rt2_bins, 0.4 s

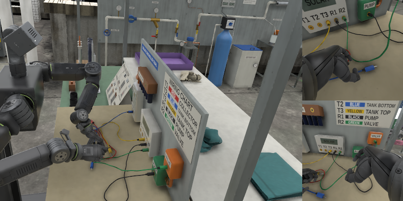R 373 -308 190, 29 60 -74, 96 -20 21, 15, tips 14 20 91, 14 59 91, 6 36 62, -8 34 55, -18 33 50. L 370 -135 39, -15 -48 -86, -99 2 16, 15, tips 14 -20 91, 14 -59 91, 6 -36 62, -8 -34 55, -18 -33 50. Base. Camera 316 -1147 879, 26 85 -46, 96 -25 10

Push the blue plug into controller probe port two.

0 128 128 128 128 128 128 208 128 128 128 128 128 128 128 128 128 128 128 128 128 128 128 123 126 125 133 123 112 207 128 128 128 128 128 128 128 128 128 128 128 128 128 128 128 128 128 128
